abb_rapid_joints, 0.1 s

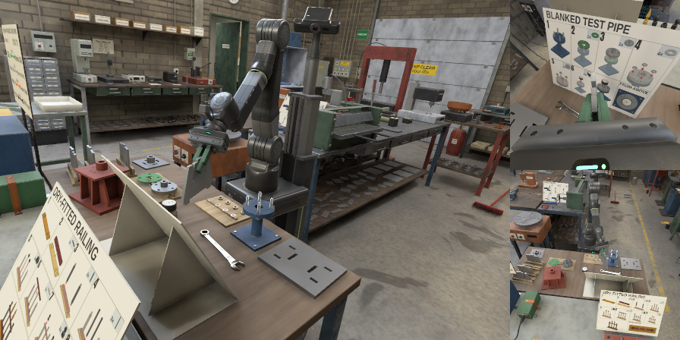R joints -19 11 123 -87 -7 -101, 491 177 237, 64 36 -68, 50 -87 1, 8. Torso joints 465. Base. Camera 911 882 548, -63 -69 -35, -76 65 9
MoveAbsJ [-19.2,11.0,122.7,-86.5,-7.4,-101.1], vmax, fine, tool0;
g_MoveTo 7.9;
Set_torso [464.8];
Set_base [0.0,0.0,0.0];

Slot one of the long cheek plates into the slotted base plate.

MoveAbsJ [-22.7,14.6,119.7,-91.2,-13.6,-102.2], vmax, fine, tool0;
g_MoveTo 0.3;
